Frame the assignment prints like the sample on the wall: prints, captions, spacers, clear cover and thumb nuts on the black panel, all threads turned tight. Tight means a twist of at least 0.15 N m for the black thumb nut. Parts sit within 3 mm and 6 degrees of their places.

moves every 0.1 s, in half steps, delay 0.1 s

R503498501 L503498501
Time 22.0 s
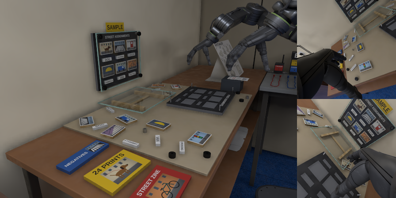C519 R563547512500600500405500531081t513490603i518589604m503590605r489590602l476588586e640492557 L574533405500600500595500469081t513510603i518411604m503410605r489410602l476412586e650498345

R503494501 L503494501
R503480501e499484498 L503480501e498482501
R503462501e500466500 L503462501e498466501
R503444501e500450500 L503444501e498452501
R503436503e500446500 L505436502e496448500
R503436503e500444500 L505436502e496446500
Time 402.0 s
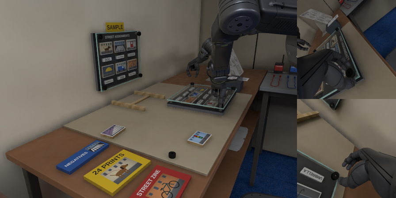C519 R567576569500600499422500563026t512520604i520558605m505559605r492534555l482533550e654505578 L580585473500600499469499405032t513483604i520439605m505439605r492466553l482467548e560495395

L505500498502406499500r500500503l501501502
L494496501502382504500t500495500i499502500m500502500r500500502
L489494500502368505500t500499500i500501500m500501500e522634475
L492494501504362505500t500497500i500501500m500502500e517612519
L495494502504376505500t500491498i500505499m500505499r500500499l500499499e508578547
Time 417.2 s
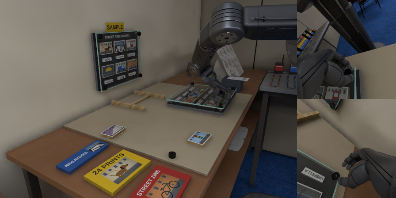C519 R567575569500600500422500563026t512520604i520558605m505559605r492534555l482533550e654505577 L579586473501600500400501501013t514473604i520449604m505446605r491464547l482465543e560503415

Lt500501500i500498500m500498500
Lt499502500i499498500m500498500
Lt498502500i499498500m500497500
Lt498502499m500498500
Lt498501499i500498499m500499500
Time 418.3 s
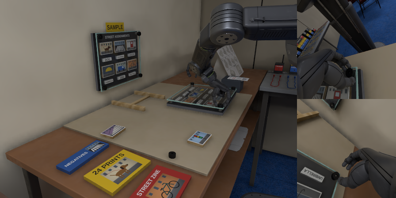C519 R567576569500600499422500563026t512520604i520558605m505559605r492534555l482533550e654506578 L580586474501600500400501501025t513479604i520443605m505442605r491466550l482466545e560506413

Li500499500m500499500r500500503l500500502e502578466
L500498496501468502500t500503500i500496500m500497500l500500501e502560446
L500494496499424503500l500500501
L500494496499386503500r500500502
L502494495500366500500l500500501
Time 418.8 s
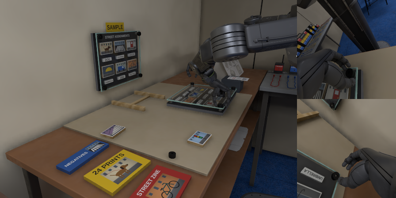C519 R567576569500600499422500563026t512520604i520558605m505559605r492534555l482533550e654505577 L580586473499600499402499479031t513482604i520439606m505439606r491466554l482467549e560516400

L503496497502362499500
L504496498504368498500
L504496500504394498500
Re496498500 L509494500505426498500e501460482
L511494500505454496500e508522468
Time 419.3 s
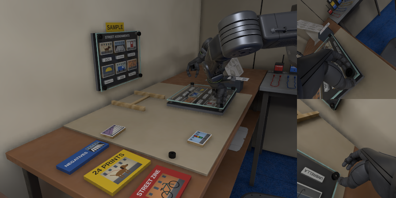C519 R567575569500600500422500563026t512520604i520558605m505559605r492534555l482533550e654505577 L579586473499600499454498411032t513482604i520438606m505439606r492466555l482467549e560506389

Re497506499 L514496507505470496500e523606448
L508498503504474498500e552684431
L498500496501472502500e577710437
L491500491499468503500t500498500i500502500m500501500l501501501e601710457
L491500491499460503500t501489498i499506499m500505498r500500499l501501500e630712488
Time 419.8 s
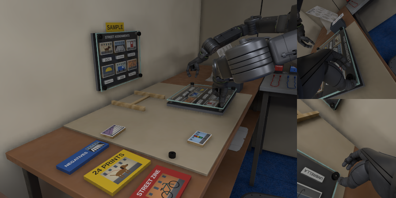C519 R567576569500600500422500563026t512520604i520558605m505559605r492534555l482533550e654506578 L581585475501600501474501403033t512484604i520438606m505439606r492466555l482467549e570537378

L494502492498452501500t502480495i499510498m500510497r500500497l500500498e655704518
L493504490498446501500t502477493i499511497m500511496l500500498e666682542
L495508489500452500500t500502501i500497501m500498502r500501500l500500499e640630544
L497510493500468500500t499507502m500494502r500500502l500500501e594578533
L498508496t498511503i501493502e548536518
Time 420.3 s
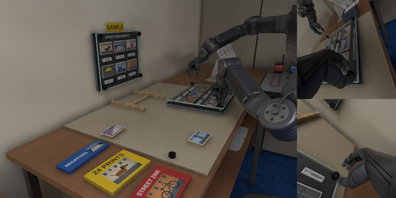C519 R567575569500600500422500563026t512520604i520558605m505559605r492534555l482533550e654506577 L580585473500600501505501400014t514472602i519446605m505446604r492467553l482467548e597569383

L501508497498494501500t498512503l500500502
Lt498514503r500500501
Lt497515503
Lt497517503
Lt497518503i500501500
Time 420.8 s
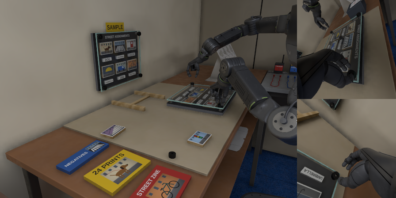C519 R567576569500600499422500563026t512520604i520558605m505559605r492534555l482533550e654506577 L580584473500600500510500401018t514472603i520441606m505442605r492466555l482467550e599570384

L503502497501508502500t496519503
L504484498501516508500t499505500e477484493
L503466497500524515500t501493499e459472492
L502454495500530520500t502491499e445458485
L499446487500538524500t501493499e434444475
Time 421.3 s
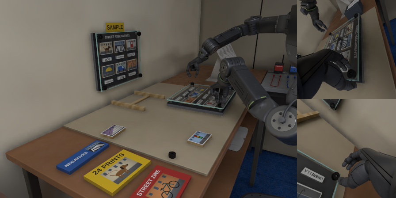C519 R567576569500600500422500563026t512520604i520558605m505559605r492534555l482533550e654506577 L580582473495600500502501400030t512485605i520442606m505441605r492466555l482467550e594567383

L495438480503542527500e427428465
L490434472505546531500e425412450
L486430465507548530500e436406441
L480428456509550531500e455412435
L476428447511550530500
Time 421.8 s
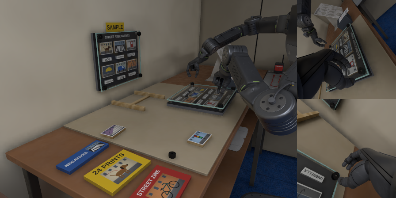C519 R567575569500600500422500563026t512520604i520558605m505559605r492534555l482533550e654506578 L577570469476597507472500404026t512480604i520442606m505441605r492466555l482467550e581551373

L480440454511540524500
L487462471507526515500
hold
hold
hold
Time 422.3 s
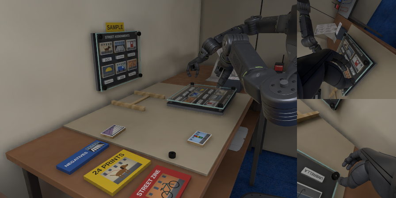C519 R567575569500600500422500563026t512520604i520558605m505559605r492534555l482533550e654506578 L573561463466592519451500413026t512480604i520442606m505441605r492466555l482467550e580544366

hold
hold
L505498498502502499500
L512494503505506496500e497492493
L521488508509514491500e494484492
L533482514516520486500e491476491
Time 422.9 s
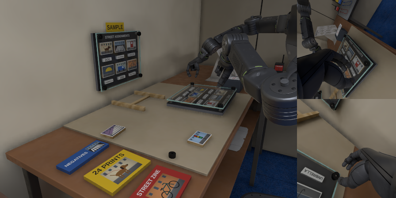C519 R567575569500600500422500563026t512520604i520558605m505559605r492534555l482533550e654506578 L575560463469592522449503414026t512480604i520442606m505441605r492466555l482467550e580543365

L541472519524526480500e490470487
L547460523531526475500e487462482
L547446523538524468500e487454482
L539430524545518462500e489448474
L524414524551506457500e491442471
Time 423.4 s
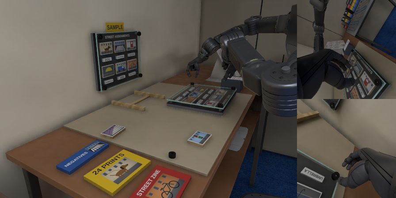C519 R567576569500600500422500563026t512520604i520558605m505559605r492534555l482533550e654506578 L584552469490589545438530427025t512480604i520442606m505441605r492466555l482467550e577535362

L496402526557490455500e495436469
L462396523557472455500e500434465
L420396516554450454500e506436464
L376408503547430457500e511436462
L337428483536410458500e517436460
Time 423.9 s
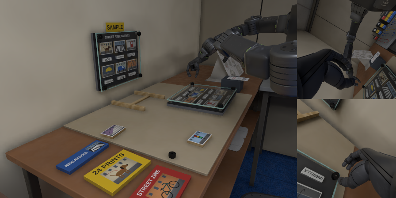C519 R567576569500600500422500563026t512520604i520558605m505559605r492534555l482533550e654506578 L576531474502567574467570437025t512480604i520442606m505441605r492466555l482467550e577521355

L309456454521396460500e523440459
L293490420504386461500e530446458
L297526385486382460500e533448457
L318556354472384458500e535454460
L353580329459392453500e537462461
